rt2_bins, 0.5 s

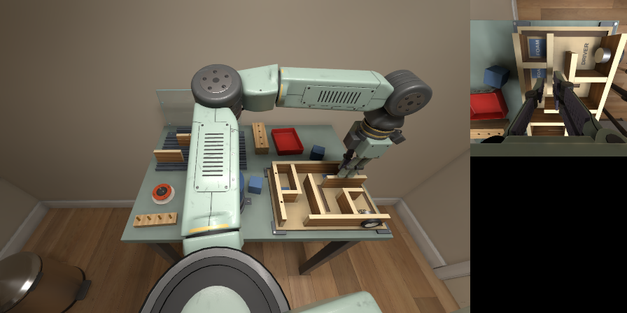R 480 -418 105, 0 0 -100, -97 23 0, 16. Base. Head -14 49. Camera 232 -19 542, 64 -16 -75, -24 -97 0

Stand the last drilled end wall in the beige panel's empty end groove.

0 176 191 161 128 128 128 221 128 128 128 128 128
